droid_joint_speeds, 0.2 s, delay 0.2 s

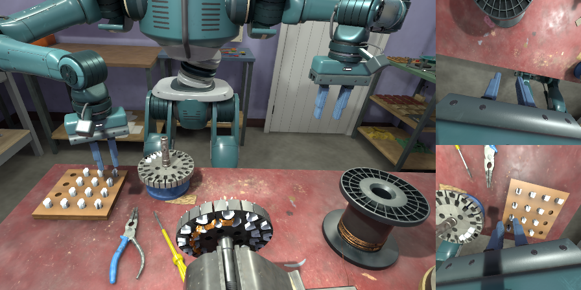R joints 66 44 -81 114 -109 89 42, 394 -156 92, 0 1 -100, 45 -89 -1, 20. L joints 75 83 -73 128 -90 94 -136, 332 340 206, -1 1 -100, 0 -100 -1, 33. Torso joints 391. Base. Camera 844 77 432, -85 3 -53, 0 100 4

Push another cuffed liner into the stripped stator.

[0.09, 0.25, -0.14, -0.52, 0.17, -0.29, -2.57, 0.82, 0.00, 0.00, 0.00, 0.00, 0.00, 0.00, 0.00, 0.70, -0.002, 0.000, 0.000, 0.00]
